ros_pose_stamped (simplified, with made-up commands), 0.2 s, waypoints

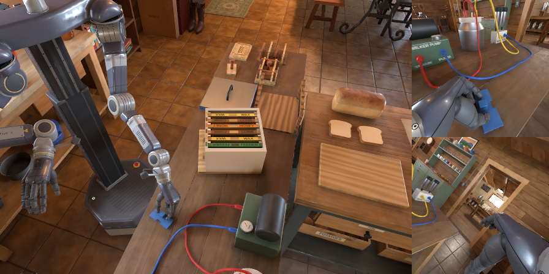R 410 -340 292, 44 -37 -82, 63 -53 57, 96, tips 15 -12 123, 21 106 124, 4 106 125, -13 107 122, -28 104 102. L 600 -68 25, 5 -56 -83, -100 -9 0, 23, tips 16 -20 125, 15 -73 125, 7 -44 75, -10 -40 66, -21 -39 59. Base. Camera 1060 -296 1065, -44 48 -76, 75 67 -1
right_pose: {position: {x: 0.4096, y: -0.3395, z: 0.2924}, orientation: {x: 0.864, y: 0.404, z: 0.126, w: 0.272}}
right_gripper: {position: 0.0960}
right_thumb: {thumb_x: 0.0150, thumb_y: -0.0121, thumb_z: 0.1231}
right_index: {index_x: 0.0211, index_y: 0.1057, index_z: 0.1242}
right_middle: {middle_x: 0.0040, middle_y: 0.1064, middle_z: 0.1253}
right_ring: {ring_x: -0.0125, ring_y: 0.1067, ring_z: 0.1216}
right_little: {little_x: -0.0281, little_y: 0.1044, little_z: 0.1022}
left_pose: {position: {x: 0.6005, y: -0.0677, z: 0.0251}, orientation: {x: 0.704, y: -0.646, z: 0.217, w: 0.198}}
left_gripper: {position: 0.0231}
left_thumb: {thumb_x: 0.0156, thumb_y: -0.0204, thumb_z: 0.1246}
left_index: {index_x: 0.0154, index_y: -0.0730, index_z: 0.1255}
left_middle: {middle_x: 0.0065, middle_y: -0.0440, middle_z: 0.0746}
left_ring: {ring_x: -0.0097, ring_y: -0.0399, ring_z: 0.0661}
left_little: {little_x: -0.0212, little_y: -0.0387, little_z: 0.0594}
base: {forward: 0.0000, left: 0.0000, turn_left: 0.000}

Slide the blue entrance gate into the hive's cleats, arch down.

right_pose: {position: {x: 0.4102, y: -0.3395, z: 0.2923}, orientation: {x: 0.864, y: 0.404, z: 0.126, w: 0.272}}
right_thumb: {thumb_x: 0.0149, thumb_y: -0.0120, thumb_z: 0.1231}
right_index: {index_x: 0.0211, index_y: 0.1056, index_z: 0.1243}
right_ring: {ring_x: -0.0126, ring_y: 0.1067, ring_z: 0.1216}
left_pose: {position: {x: 0.6008, y: -0.0677, z: 0.0253}, orientation: {x: 0.705, y: -0.646, z: 0.217, w: 0.198}}
left_gripper: {position: 0.0163}
left_thumb: {thumb_x: 0.0156, thumb_y: -0.0254, thumb_z: 0.1246}
left_index: {index_x: 0.0154, index_y: -0.0680, index_z: 0.1255}
left_middle: {middle_x: 0.0065, middle_y: -0.0440, middle_z: 0.0740}
left_ring: {ring_x: -0.0098, ring_y: -0.0398, ring_z: 0.0660}
left_little: {little_x: -0.0210, little_y: -0.0388, little_z: 0.0590}
base: {forward: -0.0001, left: -0.0001, turn_left: 0.000}
